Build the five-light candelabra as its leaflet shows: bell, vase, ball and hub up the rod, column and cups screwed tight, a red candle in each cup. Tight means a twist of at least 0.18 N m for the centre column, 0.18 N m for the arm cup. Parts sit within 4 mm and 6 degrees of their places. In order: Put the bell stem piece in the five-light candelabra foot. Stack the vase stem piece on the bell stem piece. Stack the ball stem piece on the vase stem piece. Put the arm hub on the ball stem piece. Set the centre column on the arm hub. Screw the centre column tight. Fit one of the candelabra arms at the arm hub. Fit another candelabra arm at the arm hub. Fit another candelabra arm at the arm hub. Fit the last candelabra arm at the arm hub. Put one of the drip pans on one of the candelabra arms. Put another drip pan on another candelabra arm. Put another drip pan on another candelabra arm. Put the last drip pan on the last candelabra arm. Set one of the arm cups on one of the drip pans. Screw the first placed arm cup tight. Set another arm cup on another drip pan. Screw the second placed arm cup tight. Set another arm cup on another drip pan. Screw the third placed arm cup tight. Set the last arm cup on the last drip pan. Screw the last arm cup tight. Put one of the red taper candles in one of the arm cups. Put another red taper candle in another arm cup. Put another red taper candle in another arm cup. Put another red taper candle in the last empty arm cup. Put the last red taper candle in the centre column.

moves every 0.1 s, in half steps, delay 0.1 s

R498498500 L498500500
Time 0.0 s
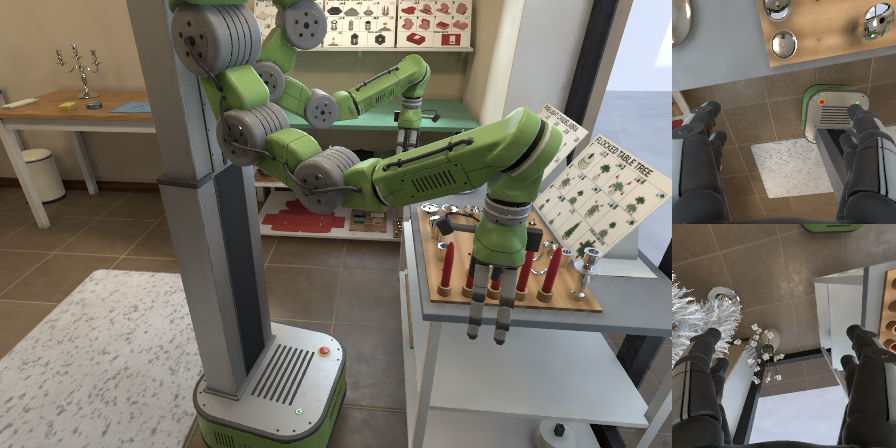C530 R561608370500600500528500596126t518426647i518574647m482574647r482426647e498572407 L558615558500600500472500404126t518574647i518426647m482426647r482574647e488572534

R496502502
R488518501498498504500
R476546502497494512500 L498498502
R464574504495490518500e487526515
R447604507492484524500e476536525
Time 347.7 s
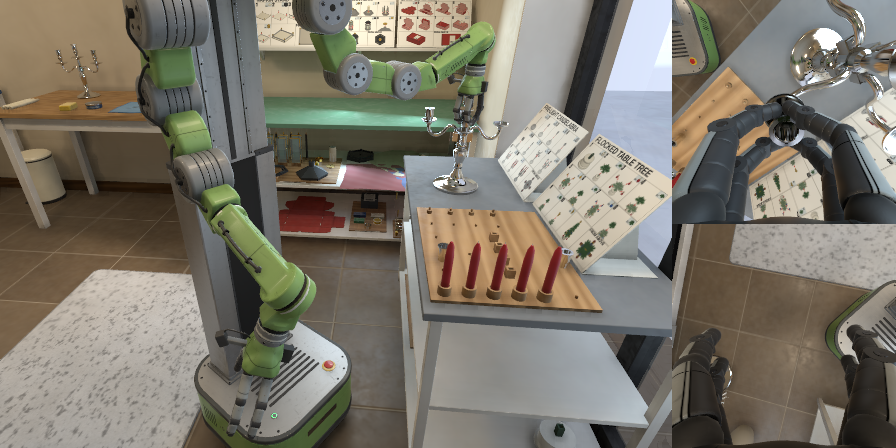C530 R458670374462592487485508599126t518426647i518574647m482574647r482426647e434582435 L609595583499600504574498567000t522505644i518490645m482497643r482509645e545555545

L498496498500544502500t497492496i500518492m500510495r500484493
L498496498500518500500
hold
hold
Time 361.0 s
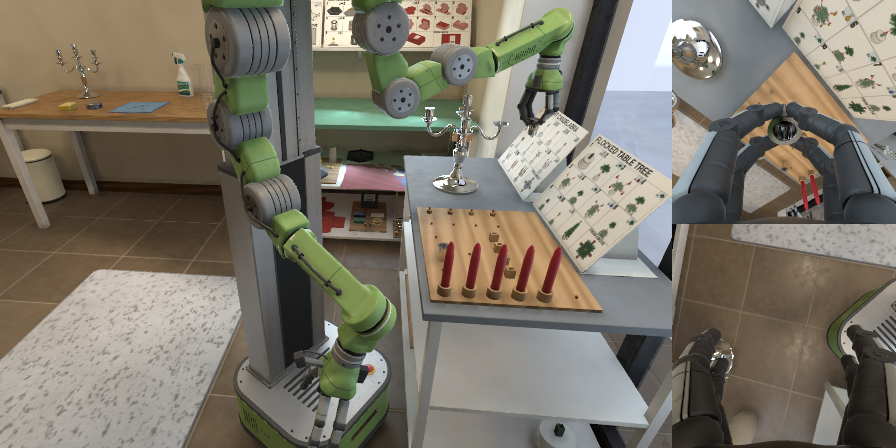C530 R492679370463592487485508599126t518426647i518574647m482574647r482426647e468595432 L649586547500600500564500423002t519509646i518491645m482490645r482511645e577542527

Lt499494497i500511495m500510496r500488495
hold
hold
B499501500
B491505500
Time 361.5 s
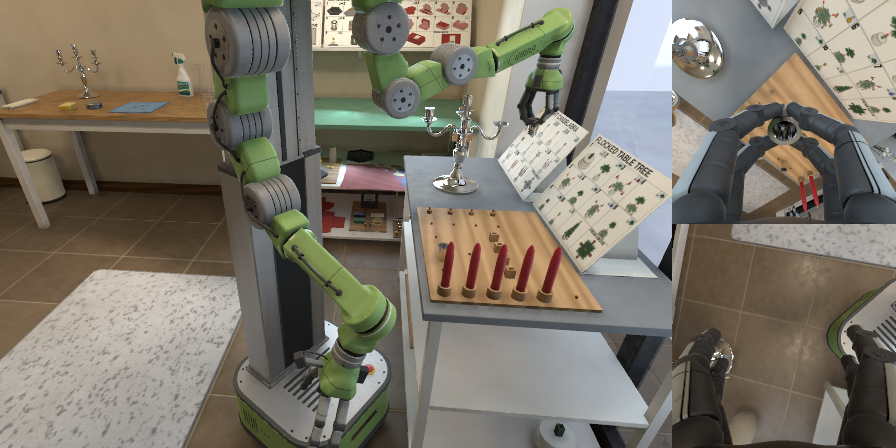C530 R492679370462592487485508599126t518426647i518574647m482574647r482426647e468595432 L649586547500600500564500424003t519509646i518491646m482490645r482511646e577542527

B478511500
L494498506498500500500 B464518499
B453523499
B447526500
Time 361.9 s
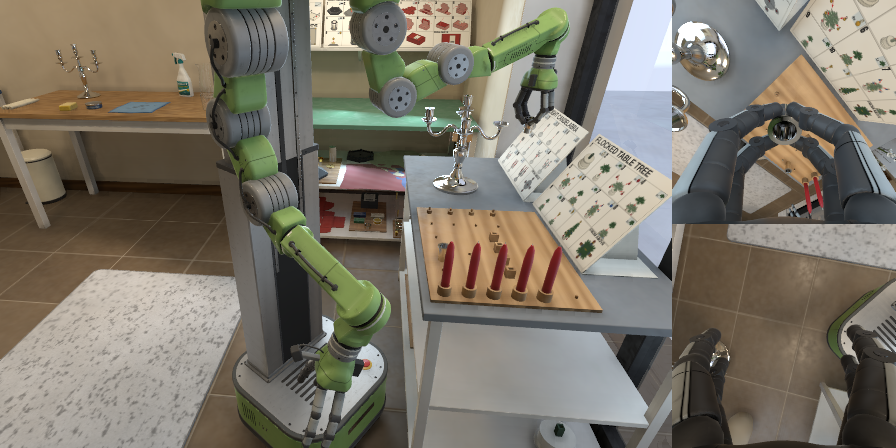C530 R489680377462592488485507599126t518426647i518574647m482574647r482426647e464595441 L646586553499600501564501423003t519509646i518491646m482490645r482511646e573542535

B446527500
B450525499
B459521499
B470515500
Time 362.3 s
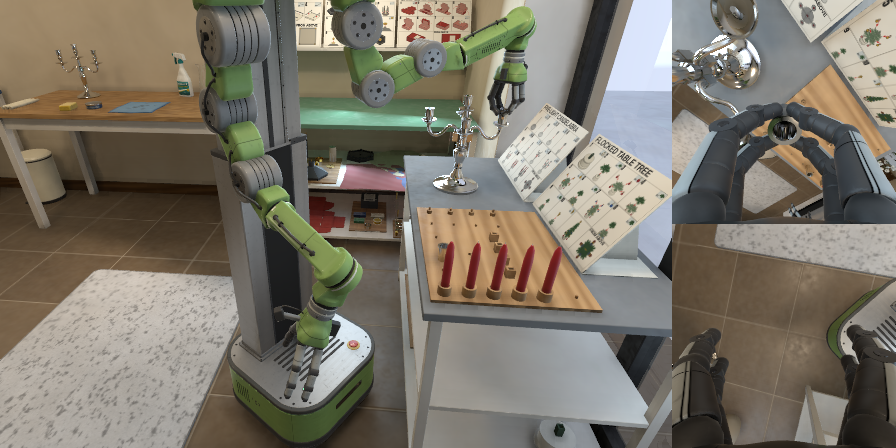C530 R478679402463592487485508599126t518426647i518574647m482574647r482426647e454595463 L635586578500600499564499423003t519509646i518491646m482490645r482511646e564542557

B484508500
hold
hold
hold
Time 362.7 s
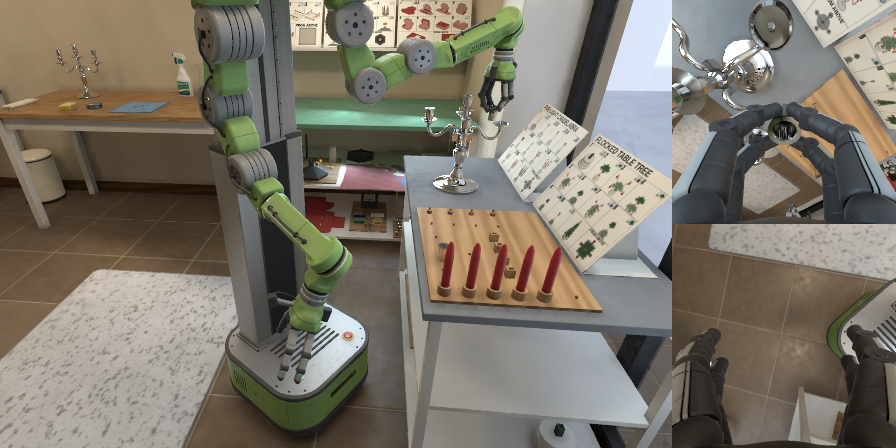C530 R475679409463592487485508599126t518426647i518574647m482574647r482426647e451595471 L632586586500600500564500423003t519509646i518491646m482490645r482511646e560542565

hold
hold
hold
hold
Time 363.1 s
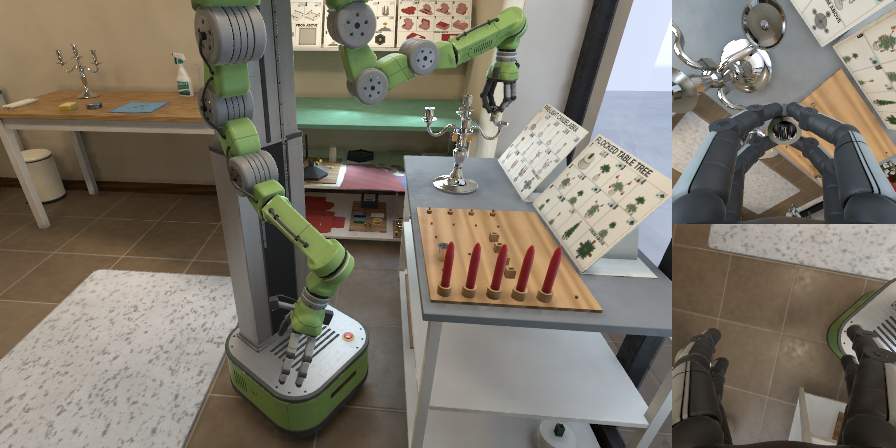C530 R475679409462592487485508599126t518426647i518574647m482574647r482426647e451595471 L633586585500600500564500423003t519509646i518491646m482490645r482511646e560542565

hold
hold
hold
L502488526
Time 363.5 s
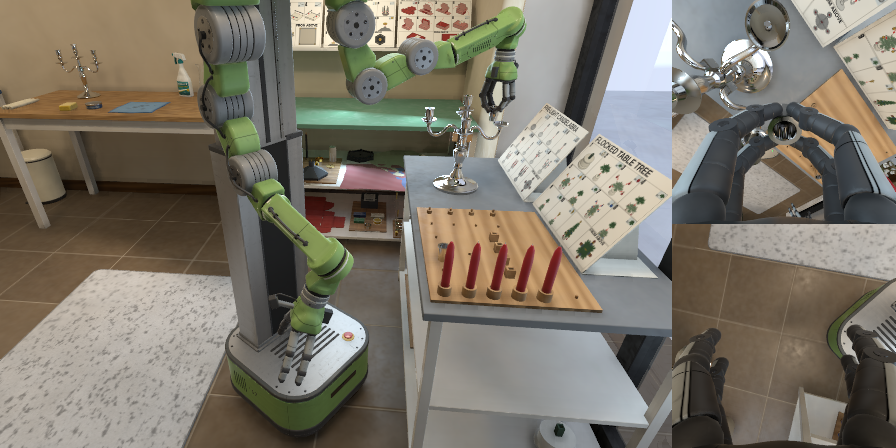C530 R475679409462592487485508599126t518426647i518574647m482574647r482426647e451595471 L632586585500600500564500423003t519509646i518491646m482490645r482511646e560542565

L506476557
L509466585
L507464601
L503468608t499492496i500513494m500513494r500486494
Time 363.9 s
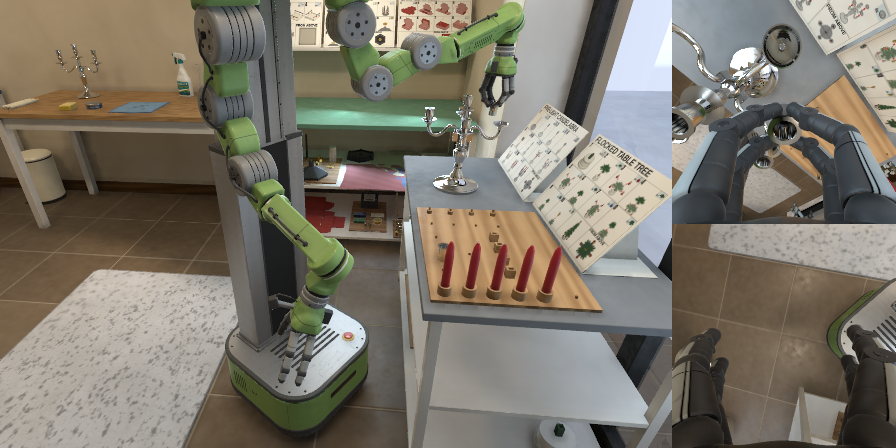C530 R475679409462592487485508599126t518426647i518574647m482574647r482426647e451595472 L634582595499600499564500423003t519509646i518491646m482490645r482511646e564538571

L495476610t499491495i500515493m500515493r500484493e520484559
Re500502500 L479490609t499489495i500517492m500516492r500482492e506502557
L463506606
L449520599
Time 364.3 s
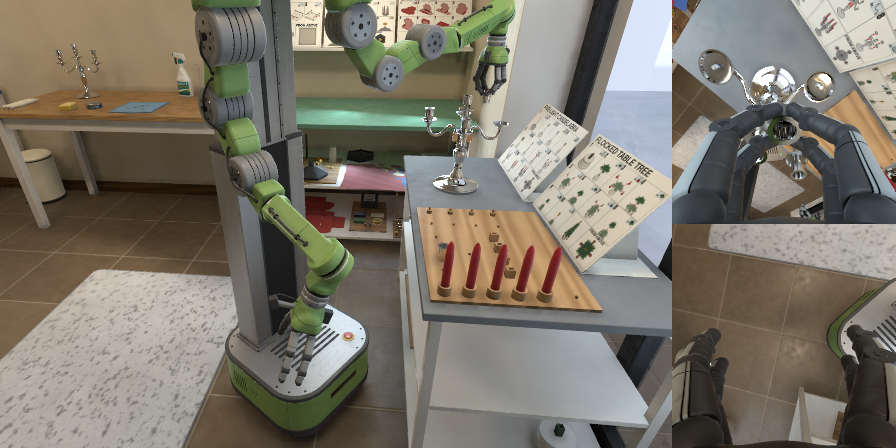C530 R475679409462592487485508599126t518426647i518574647m482574647r482426647e451596472 L634578618499600499564500423002t519509645i518491645m482490645r482511646e568534583

L442530590
L443532572502500498500
L452528553t499494497i500511495m500510496r500488495
L472514528
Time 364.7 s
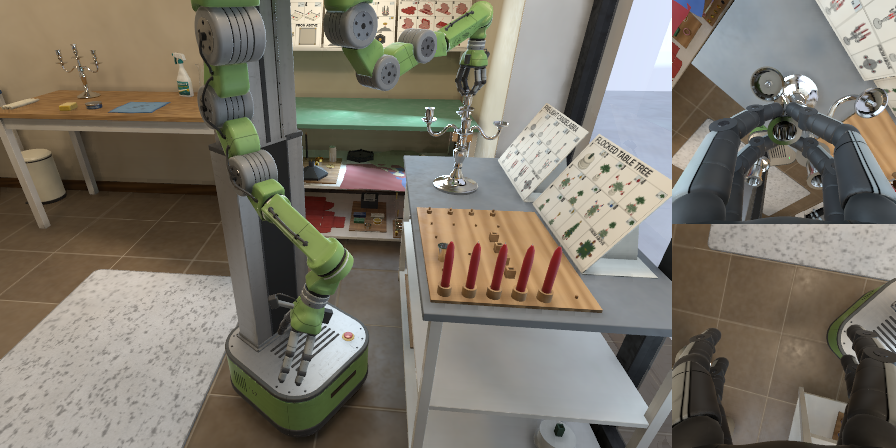C530 R475679409463592487485508599126t518426647i518574647m482574647r482426647e451595471 L623584637500600499564499423002t519509645i518491645m482490645r482511646e563538592

L489504509
L498498500
hold
L500498500
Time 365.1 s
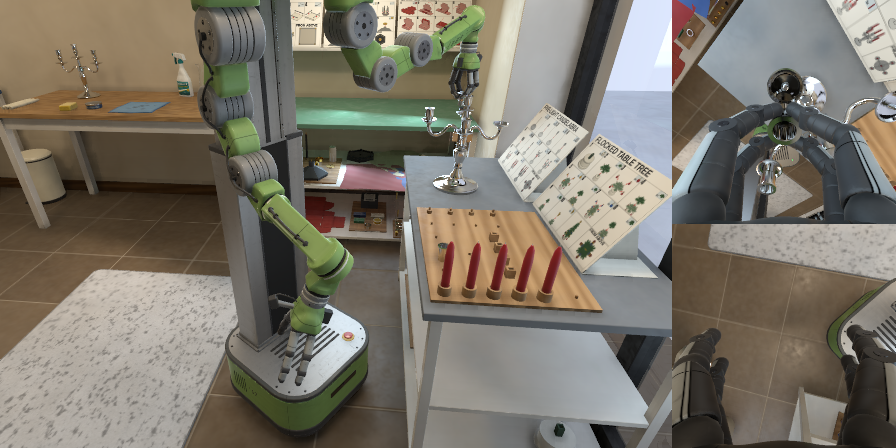C530 R475679409462592487485508599126t518426647i518574647m482574647r482426647e451595471 L620586641500600500564500423003t519509645i518491646m482490645r482511646e561540593

Re500498500 L511506511498500500500e517500515
Re500496500 L523514522496500502500e530492528
L523522524494500502500t499493497i500512495m500512495e528490528
Re500500500 L517522517t499491496i500514493m500514494r500485493e521496521
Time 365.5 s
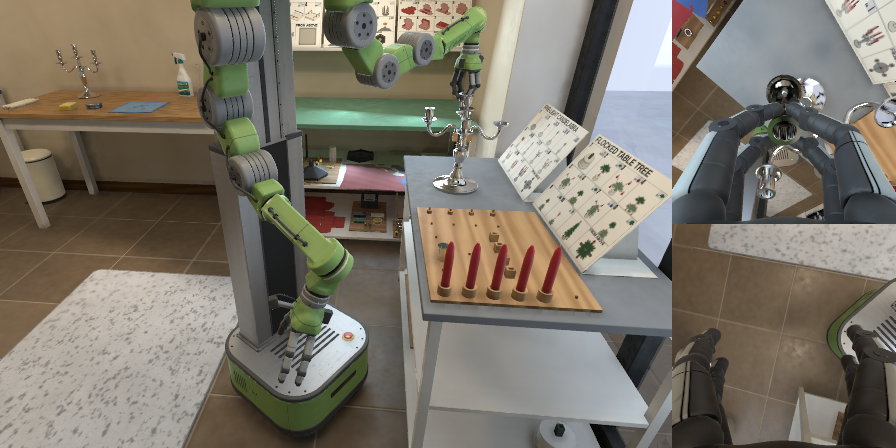C530 R475679409463592487485508599126t518426647i518574647m482574647r482426647e451595471 L623587643499600498564499423003t519509645i518491646m482490645r482511646e565540596

L507516509498500500500t499490495i500516492m500516492r500483492
Lt499489495i500517492r500482492
Lt499492496i500514494m500513494r500485494
Lt499494497i500511495m500510496r500488495
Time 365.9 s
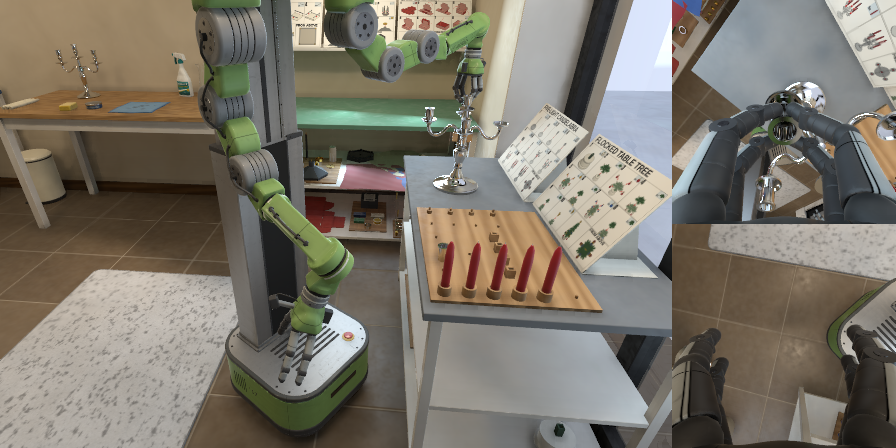C530 R475679409462592487485508599126t518426647i518574647m482574647r482426647e451595471 L625591645498600496564498423002t519509645i518491645m482490645r482511646e567539599

hold
hold
L498500500
L496504500
